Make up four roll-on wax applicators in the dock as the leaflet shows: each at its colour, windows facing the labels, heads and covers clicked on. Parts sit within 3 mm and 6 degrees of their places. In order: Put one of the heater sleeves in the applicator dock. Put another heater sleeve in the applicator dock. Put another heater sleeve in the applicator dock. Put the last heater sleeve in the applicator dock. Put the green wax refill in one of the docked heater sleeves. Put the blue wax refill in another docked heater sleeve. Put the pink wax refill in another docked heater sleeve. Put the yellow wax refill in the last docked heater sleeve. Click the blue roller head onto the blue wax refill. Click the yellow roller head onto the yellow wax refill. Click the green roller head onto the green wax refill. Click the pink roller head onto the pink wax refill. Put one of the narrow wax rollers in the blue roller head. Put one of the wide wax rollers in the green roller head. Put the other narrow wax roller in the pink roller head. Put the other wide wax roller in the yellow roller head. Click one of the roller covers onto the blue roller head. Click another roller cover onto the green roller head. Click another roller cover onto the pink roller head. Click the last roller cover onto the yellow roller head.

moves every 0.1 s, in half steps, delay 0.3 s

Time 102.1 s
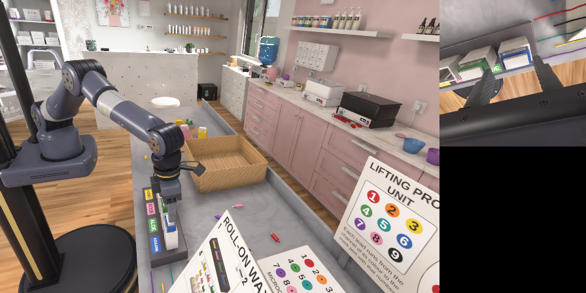C528 R476621374501600499539499408060e408544419

R490478621501474502500
R489488623501470502500
R491496622503470501500
R491500622502470499500
R488504622500468500500
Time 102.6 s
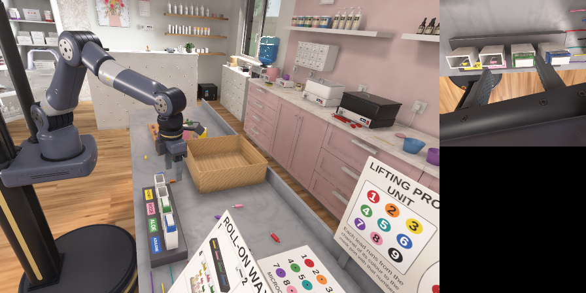C528 R473609402501600499559499419064e401526435

R488504622501466502500
R489506623501464502500
R491506622502464499500
R490506621502464499500
R490506621500466500500
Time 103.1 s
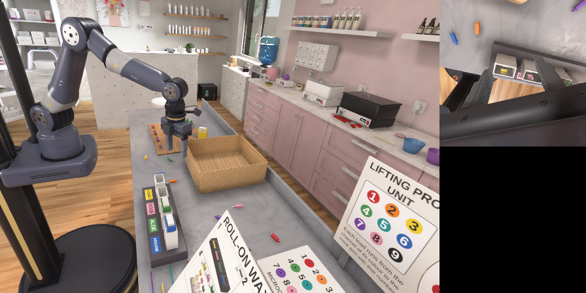C528 R471610436500600499581499441064e396518450

R490506621501466502500
R490506621501464502500
R490506621502464499500
R490506621502466499500
R489506619500468500500
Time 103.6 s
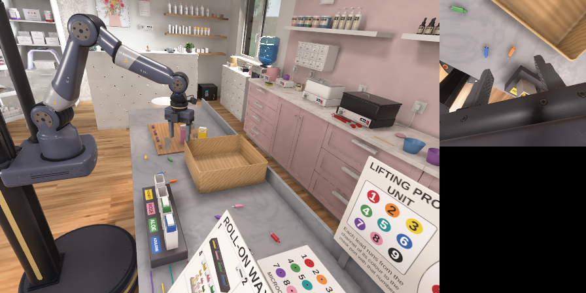C528 R468612470500600499596500472064e393515464

R490506621500468500500
R490508621503468501500
R490508621503470501500
R490510621500472500500
R488512622500474500500
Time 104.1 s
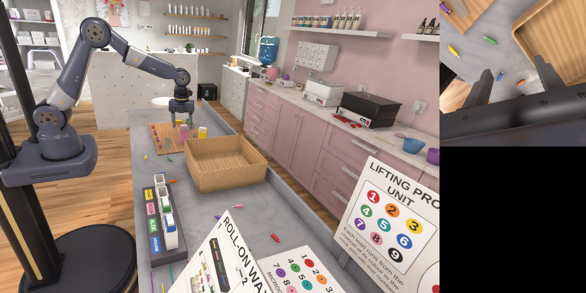C528 R465614503500600499600500504064e394517478

R488516617502476499500
R491522614502478499500
R490528607503482501500
R493536572503488501500
R497538530502492499500
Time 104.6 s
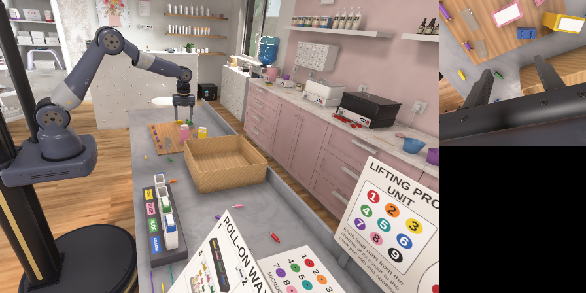C528 R462618537500600499596500529064e397524494

R499524507
hold
hold
hold
hold
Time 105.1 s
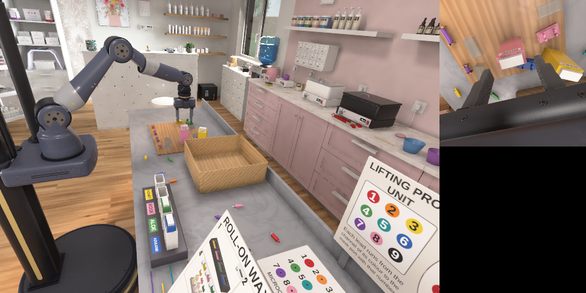C528 R461626550500600500593500538064e400533504

hold
R498498496
R499498494
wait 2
R498498496
hold
R498506496
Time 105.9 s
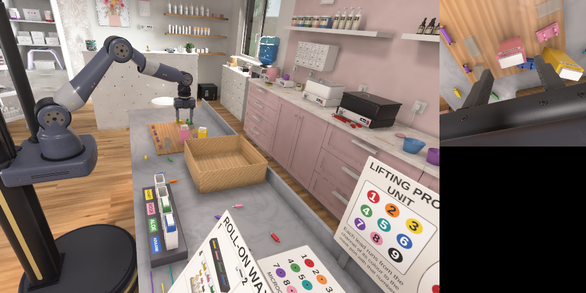C528 R462626550500600500593500537064e400533504

R495530498
R493552499
R495554498
R498538496
R498518496
hold
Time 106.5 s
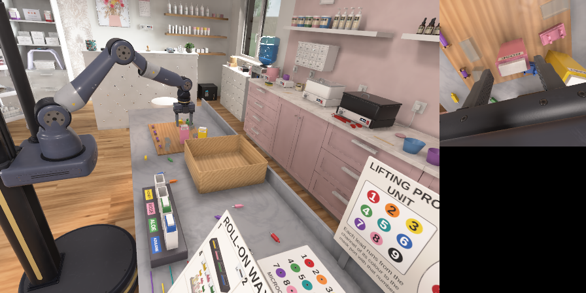C528 R461634550500600500593500537064e401535505

hold
R499498498500500500474
hold
hold
hold
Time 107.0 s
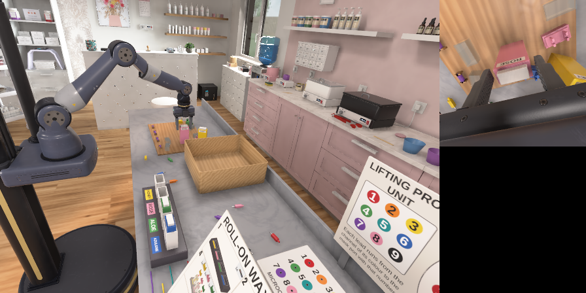C528 R461638550500600500593500537064e403537506

hold
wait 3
R498470496500502500500
R498438492500506500500
R500408473500514500500
R500396451500522500500
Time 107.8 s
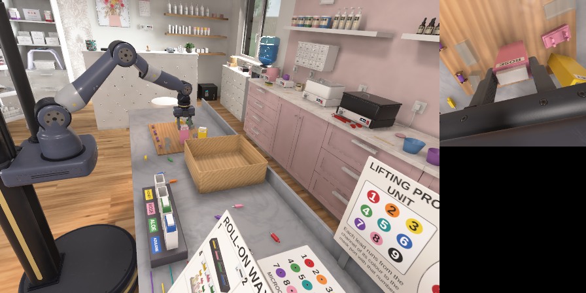C528 R461638550500600500593500537049e403537506

R500402427500528500500
R499416407500530500500
R498432392500534500500
R499446385500536500500
R499458380500538500500
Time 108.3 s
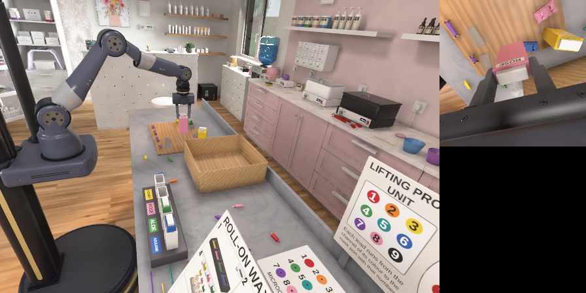C528 R461615540500600500598500522049e396525497

R498466377498540501500
R498474374498542501500
R499480376500544500500
R500484373500544500500
R499486371498544501500
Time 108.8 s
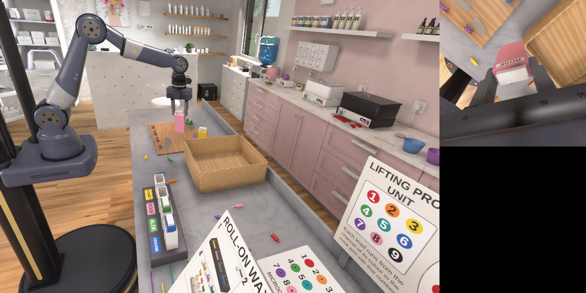C528 R461601508500600500599500487049e388514480

R499490371498544501500
R499492371499544498500
R499494371499544498500
R498496372498542501500
R498498374498538501500
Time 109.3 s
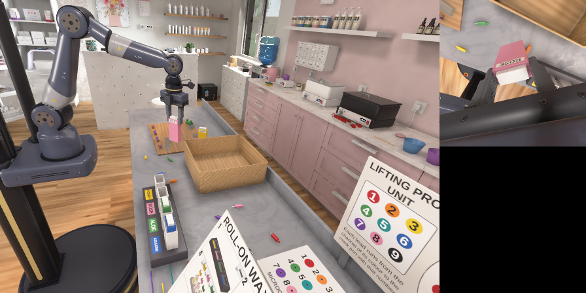C528 R461598474500600500585500448049e383510466

R500502373500538500500
R499506376500534500500
R498512374498532501500
R498524377497528499500
R500536391499524498500
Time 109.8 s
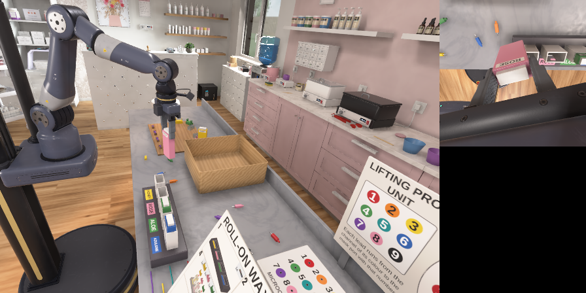C528 R461597439500600501559500419049e384510455

R500544427500516500500
R499544465498510501500
R499528489
hold
hold
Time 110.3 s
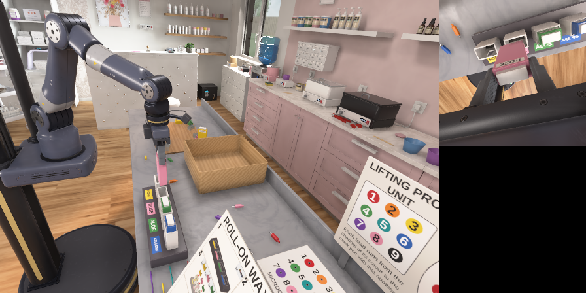C528 R461605410500600501537501407049e390516442

hold
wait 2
R497500504
hold
R499498503
hold
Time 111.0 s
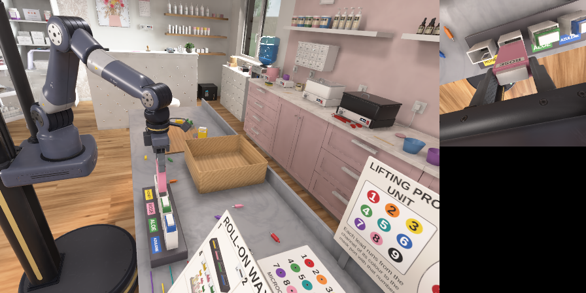C528 R462609408500600500535500406049e392517441

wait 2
R498500501
R498506501
R498510501
R498510501
R498508501
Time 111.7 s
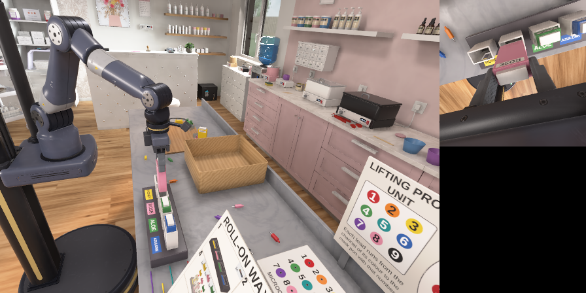C528 R462609409500600500535500407049e392517441

R498508501
R498510501
R498510501
R500510500
R500510500
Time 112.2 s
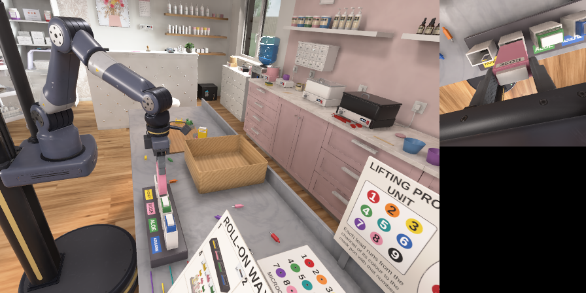C528 R462612409500600500535500407049e393518440

hold
hold
hold
R498526501
R498556501
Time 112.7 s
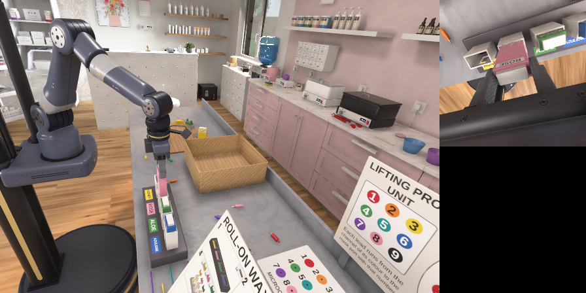C528 R462615409500600500535500407049e394519440

R498572501
R498572501
R498558501
R497540499500500500511
R496520500
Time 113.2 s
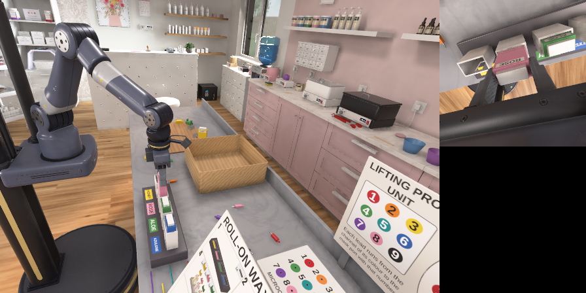C528 R462625409500600500535500407049e397522438

hold
hold
hold
hold
R500470500
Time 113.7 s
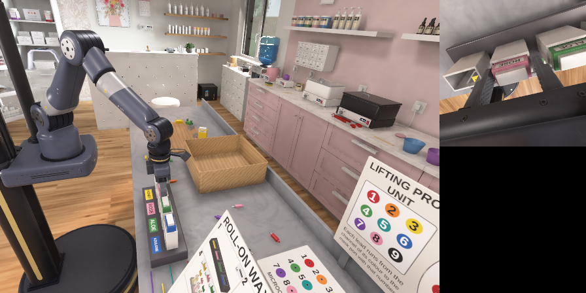C528 R461635409500600500536500407060e401526436

R502438504
R502410517499494498500
R506396535500486500504
R511404564500482500500
R517424590500480500500
R520446608501478502500
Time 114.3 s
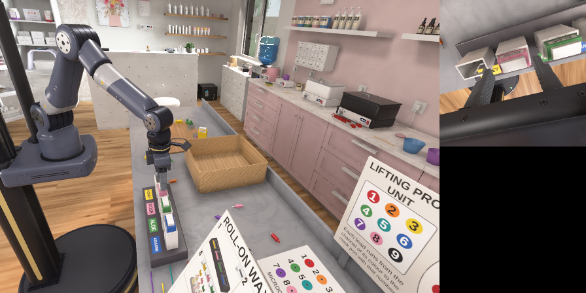C528 R462623410500600500537500407060e396521439

R522466618501476502500
R523482620500474500500
R524490622502472499500
R524498622502470499500
R523506620502470499500
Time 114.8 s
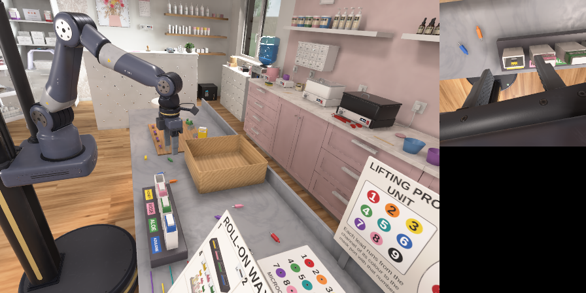C528 R466605435500600499555500416064e391514452

R521512621500470500500
R521514621500470500500
R521516621502470499500
R522518618503470501500
R522518618502472499500
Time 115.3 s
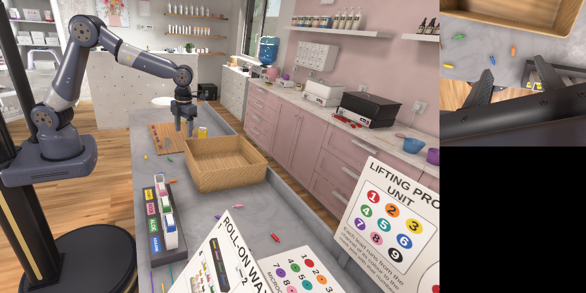C528 R473605468500600499576499435064e395516465

R523520620502472499500
R523520620502472499500
R521522616502474499500
R521524616502476499500
R522528618500478500500
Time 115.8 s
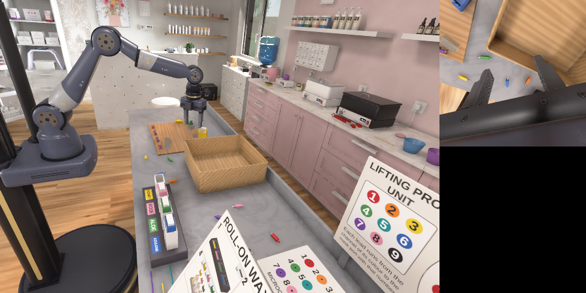C528 R479610502500600499591500459064e403525480

R520532615500480500500
R519538607502482499500
R513540572502488499500
R507538537
R502524513502498499500
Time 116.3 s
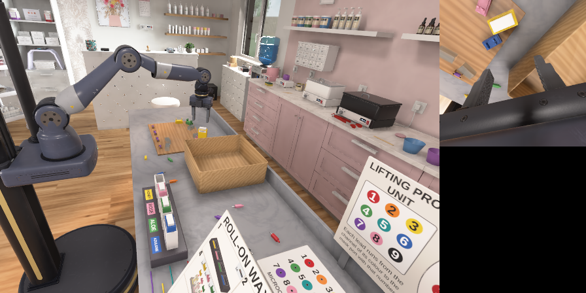C528 R486618535499600499598500480064e412542498

hold
R499498498
hold
R499502498
R500526496
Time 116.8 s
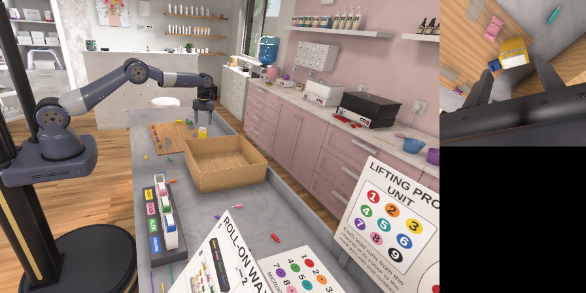C528 R488626546500600500599500486064e416553504

R502552495
R500554496500502500500
R498542496
R498524496
R499506498
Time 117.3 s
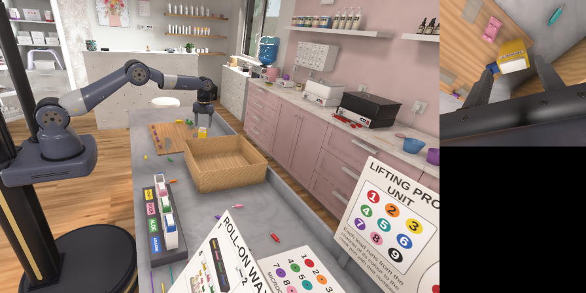C528 R488632546500600500599500486064e417556504

hold
R497498499500500500474
hold
hold
hold
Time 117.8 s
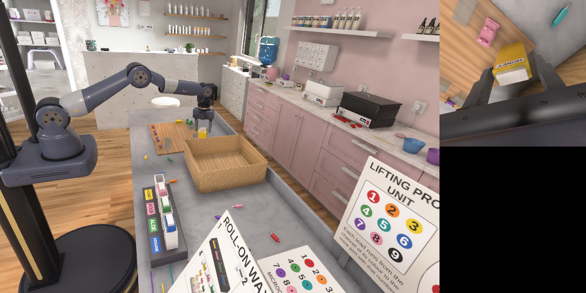C528 R488638546500600500599500485064e418558505

hold
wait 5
R500498496
R499498494
hold
hold
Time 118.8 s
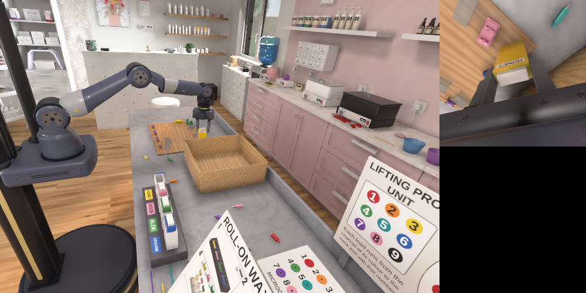C528 R488638546500600500599500485049e418558505

hold
R499468498
R498436496500504500500
R496404487502510499500
R491386473500516500500
R486380453500522500500
